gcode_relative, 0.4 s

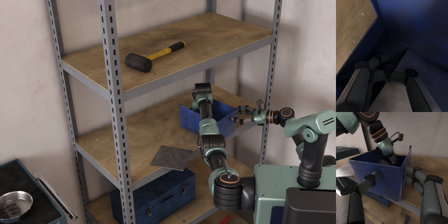R 719 200 102, 27 95 -14, 96 -27 1, 52, tips 0 -35 145, 12 34 146, -12 34 146. L 790 363 32, 44 5 -90, -8 -99 -10, 0, tips 0 -26 104, 12 -13 148, -12 -5 143. Camera -1004 289 1153, 85 11 -52, 11 -99 -3

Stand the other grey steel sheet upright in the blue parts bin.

T1 G91 G1 X0.0 Y0.0 Z0.0 A0.0 B0.0 C0.0 S52.6
T2 G91 G1 X0.6 Y-0.4 Z-2.2
